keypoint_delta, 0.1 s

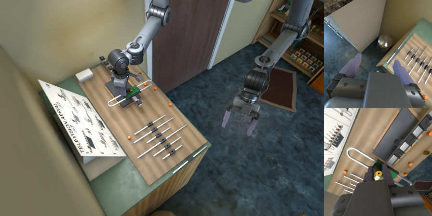R -155 825 623, 0 100 0, 14 0 99, 27. L 340 760 393, -22 76 -61, -94 0 34, 94. Base. Camera 967, 3 84 54, 100 -4 0

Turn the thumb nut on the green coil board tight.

R500500500501500495500500504 L500500500
